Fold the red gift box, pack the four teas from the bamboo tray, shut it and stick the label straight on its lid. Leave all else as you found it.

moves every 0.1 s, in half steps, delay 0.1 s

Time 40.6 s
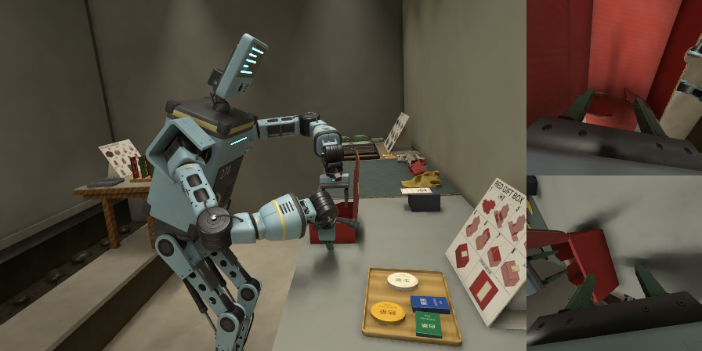C513 R546623539517571568481570431070e461587486 L562619602499600500403499526071e551541675

R509468536
R511474537
R511480540
R510494539486500504500
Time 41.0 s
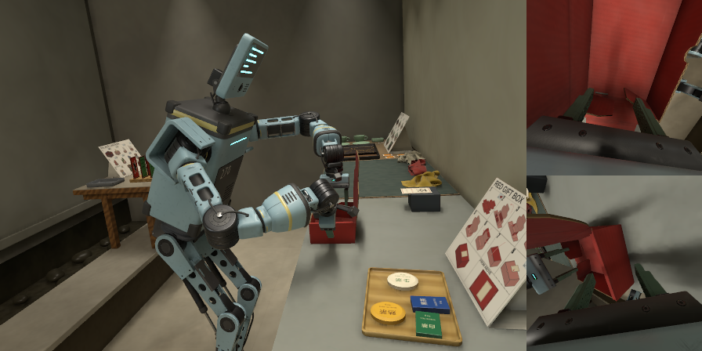C513 R548617547518572568481570431070e465587488 L562619602499600500403499526071e551541675

R509512533464500509486
R508520522447500514500
R504522508438500517490
R500524500434500518500
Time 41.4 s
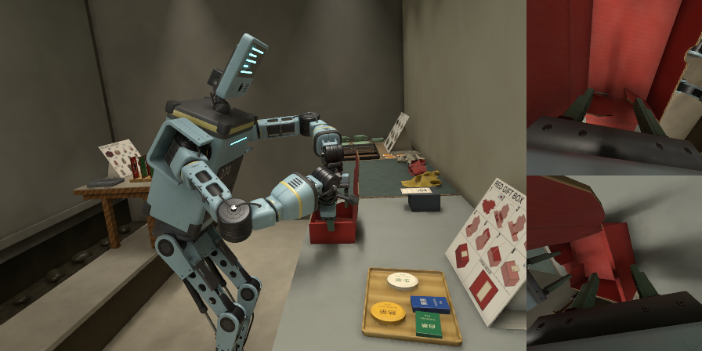C513 R550618554512586549478551417056e476583492 L562619602499600500403499526071e551541675

R500526500435500517500
R500532500449500513500e556476545
R501542498467500509500
R501548496483500505500
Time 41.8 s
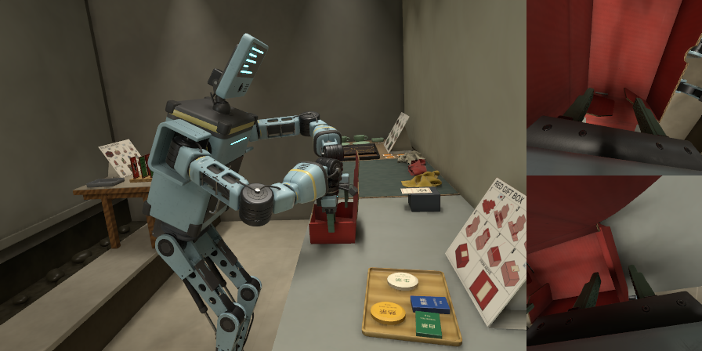C513 R550624554501600506474506404050e490577502 L562619602499600500403499526071e551541675

R498548496496500502460
R498534493500500500460
R497516487500500500460
R495500483500500500465
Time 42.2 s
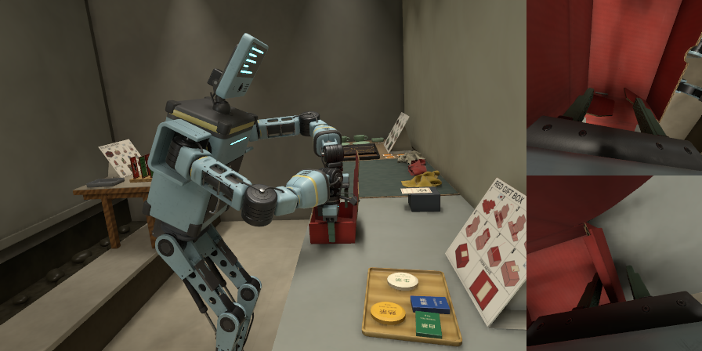C513 R549633553499600499474498403035e491579504 L562619602499600500403499526071e551541675

R497494482
R500494477
hold
hold
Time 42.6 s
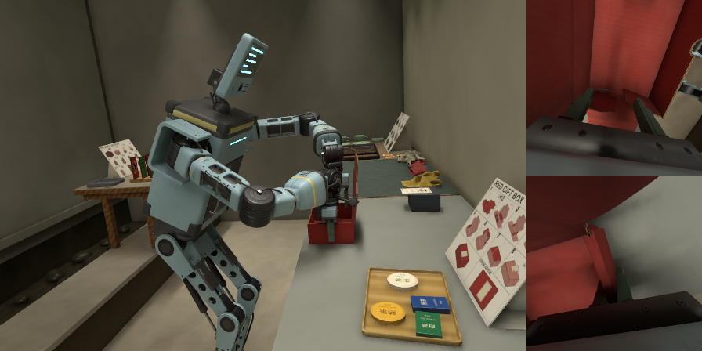C513 R548633551499600499476499403009e489579503 L562619602499600500403499526071e551541675

R506498489498504496508
R512496492493502471500
R521494494486498445500
R525494495483498432500
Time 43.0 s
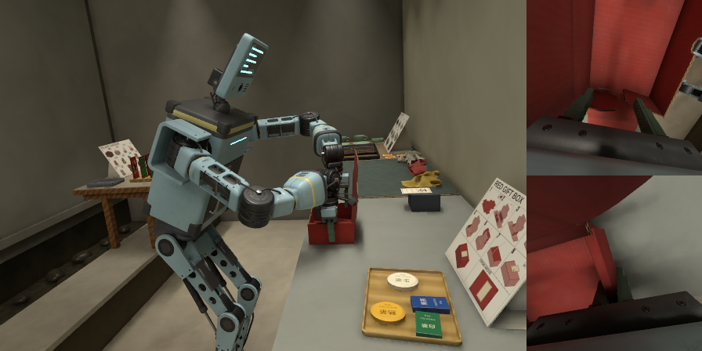C513 R549633550507600497477499403010e488579501 L562619603498600500403498526071e551541675

R528494494483500432500
R519506495488502457500e476512486
R508520496495502483500
R504526498
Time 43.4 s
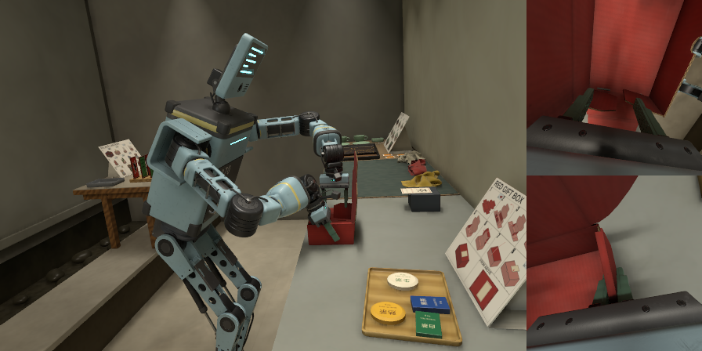C513 R553632550546588490479500402010e480582495 L562619602498600500403498526071e551541675

R503532497
R501530498
hold
hold
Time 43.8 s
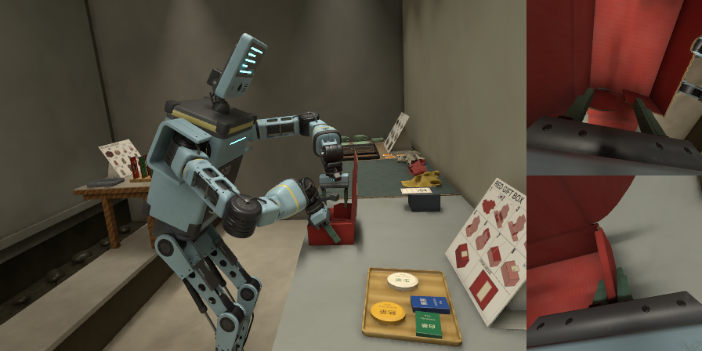C513 R553633550549587490479500402010e479583495 L562619602499600500403499526071e551541675

hold
hold
hold
hold
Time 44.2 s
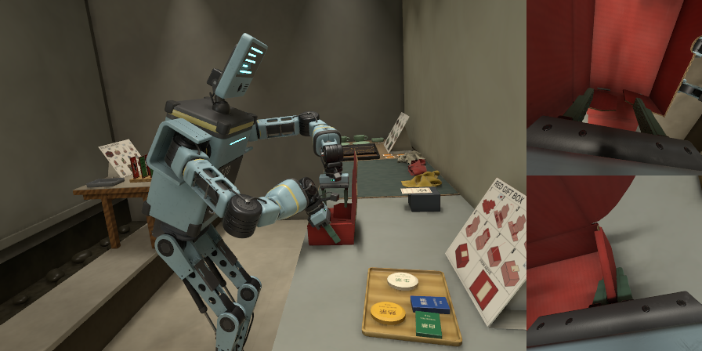C513 R553633550549587490479500402010e479583495 L562619602498600500403499526071e551541675

hold
hold
hold
L499494504
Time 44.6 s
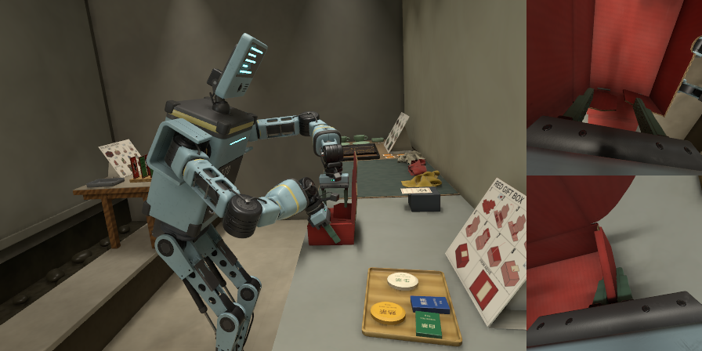C513 R553633550549587490479500402010e479583495 L562619602498600500403499526071e551541675

L500468513497504497500e498472522
L502462548481528498500e488470588
L504474591467556499460e470494651
R503516497 L508488599463568498460e456514660
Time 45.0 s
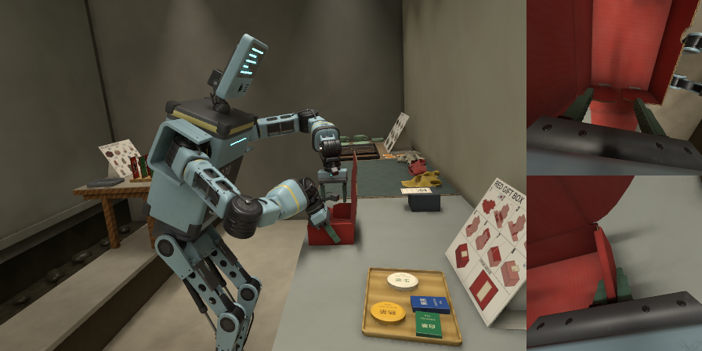C513 R553633550548587490480500402010e479583495 L561614607499600495406501535072e550537683

R501504498 L512496577462568493460e451522627
R501496498 L515502561466566488460
R501494498 L516512569468560482464
L516522579470556476500
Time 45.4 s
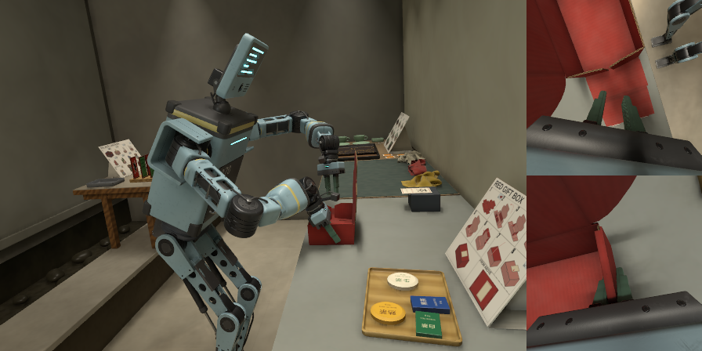C513 R554633550548587489478499402010e480583495 L564612625495595469435520573021e540541713

R500500500501500498500 L516528582473550473500
R500502500506500499500 L517532578475544470500
R498502499510500498500 L515538577475542470500
R500500497513500497500 L513560567479538472500
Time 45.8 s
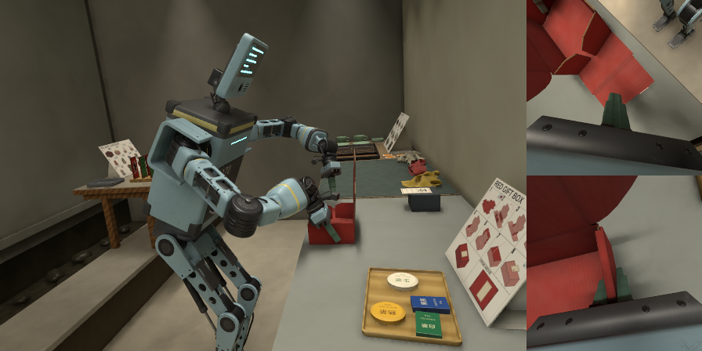C513 R554632550548587490478501402010e479583495 L568618643498587451473547584000e526548730

R500500497513500497500 L510582554483532476500
L506566531491520485500
L502534510497506495500
L498510499
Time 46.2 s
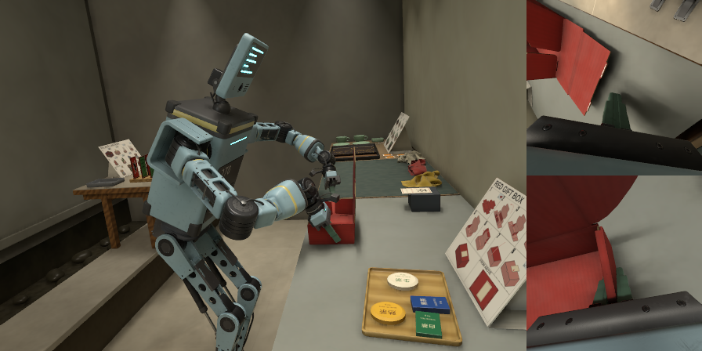C513 R554632549550587496478508403010e476583493 L570631654499580440500560580000e520554735

hold
hold
R500502500503500500500 L500502500
hold
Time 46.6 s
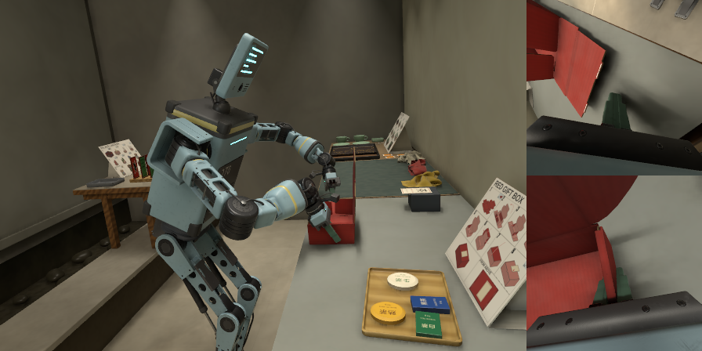C513 R554632549550587496478508403010e476583493 L570633654500580440501560580000e520554735

hold
hold
R499498502
hold
R500500500
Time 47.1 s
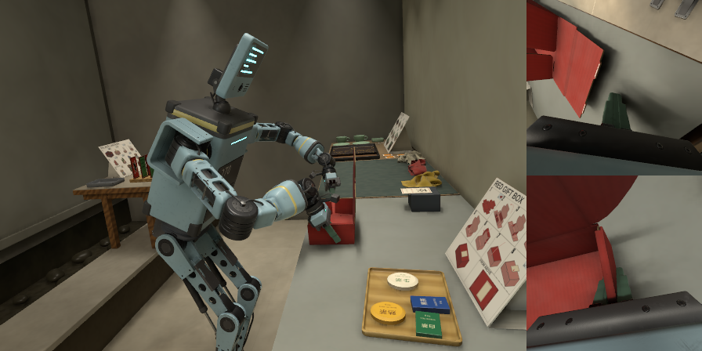C513 R553632549550587497478509403010e476583493 L570633654500580440501560580000e520554735

hold
L499500502
hold
hold
R500500500500500500490 L492506450484512500500
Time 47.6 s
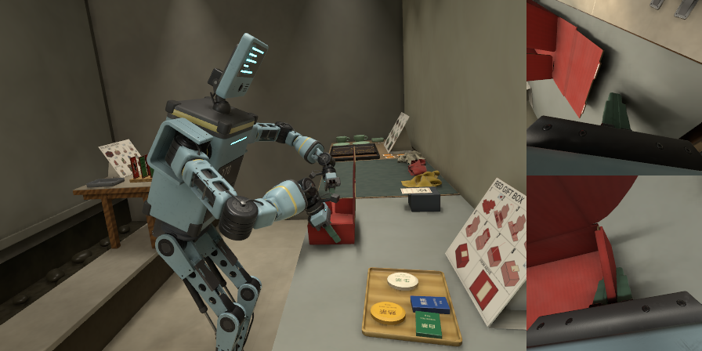C513 R553632549550587497478509403010e476583493 L570633654500580440501560580000e520554735

L484506405473522501500
R502506501494500501500 L487480420480518502500
R500508503489500501500 L493446458492512501540
R500504510490500502500 L492436465497512500540
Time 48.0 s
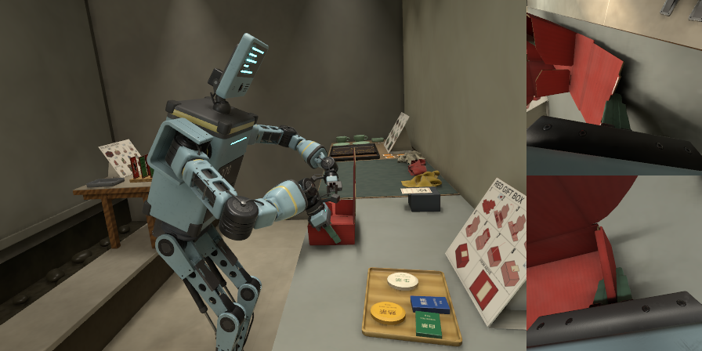C513 R554633548549587494478506403009e476583493 L568632641492572431508570571000e524559730

R500504510493500499500 L492444462500514500540
R502506504496498499500 L492452455500512500540
R502510504 L489460447500508500535
R500510503 L487466440e526488475
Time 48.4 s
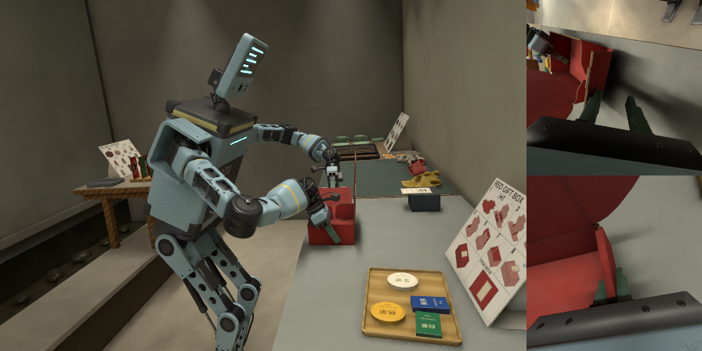C513 R553633549547587489478500403009e479583495 L566619633485571431515571569049e527556728

L485472429e532488467
L484482421e536494459
L483496419e535502454
L484512428e532508451
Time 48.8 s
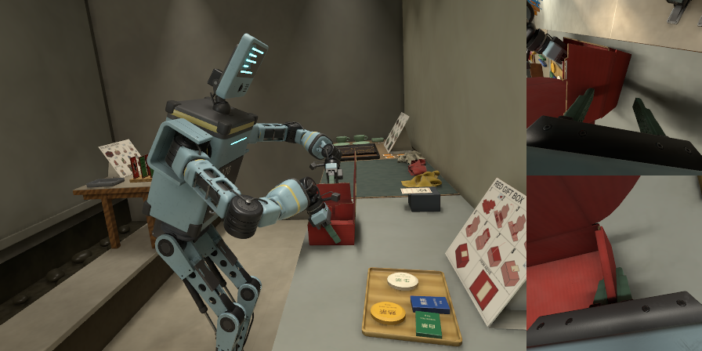C513 R553633549547587489478500402009e479584495 L562613618484571431516570569070e534554721

L486526437503500500500e530508450
L489524453521500496500
L491518467543502491487
L497518482560502487500
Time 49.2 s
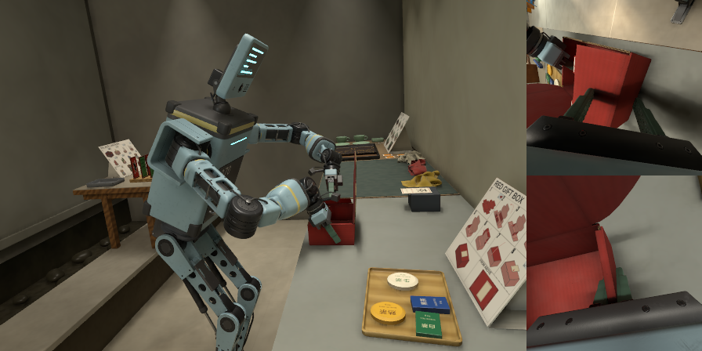C513 R553633549547588489478500402009e479584495 L559617605485575436516566574070e541554709

L501522496567500484486
L503524503567498484500e531448386
L503528500560500487500e522462381
L503540500544500490500
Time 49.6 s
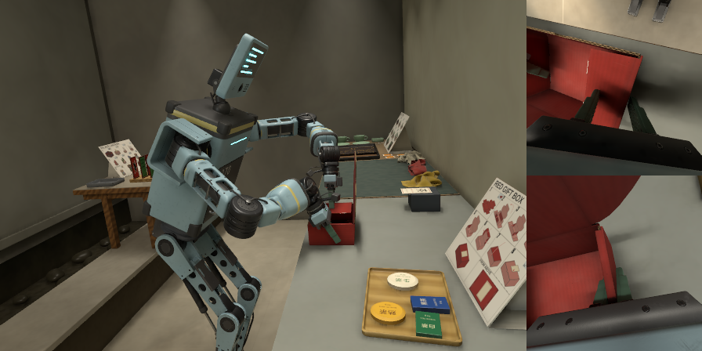C513 R553633549547587489478500402009e479583495 L559621603495597477521523595050e550542687

L502550504528500494500
L502554507513500497500
L502550510503500500460
L503530513500500500460
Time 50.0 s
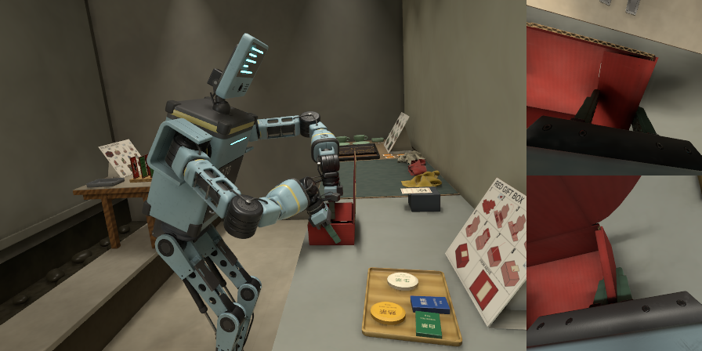C513 R553633549547587489478500402009e479583495 L559630603500600500522500598050e552542672

L503510518500500500460
L503500515500500500490
L503500515502500501490
L502500504500500500493
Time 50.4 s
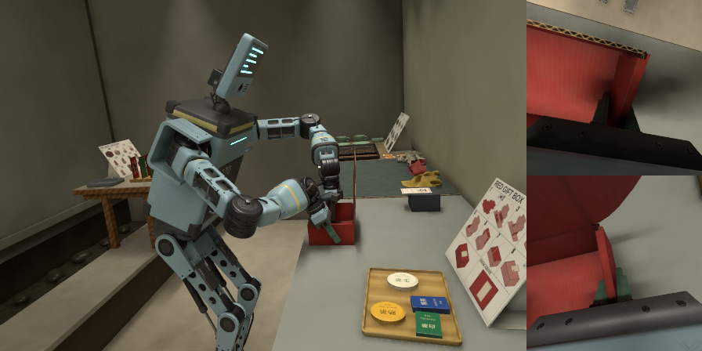C513 R553633549547587489478500402009e479583495 L560633607500600500522500598013e551544675

L502500504500500500478
L500500500500500500500
hold
hold
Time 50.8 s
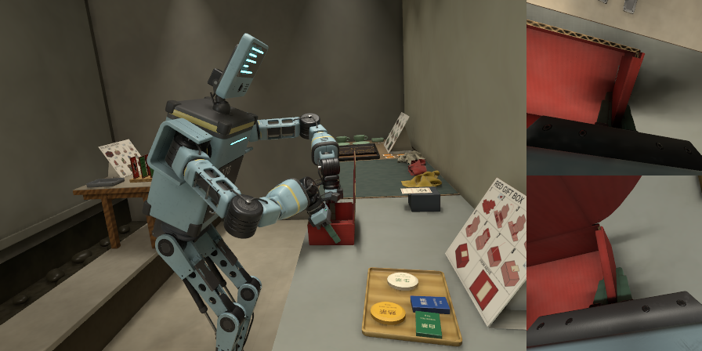C513 R553633550547587489479499402009e479583495 L560633607500600500522500598009e551544676

hold
R500516500498502499508 L513498497494500472508
R500520500 L525494495488500444500
R500522500 L532494492485500429500
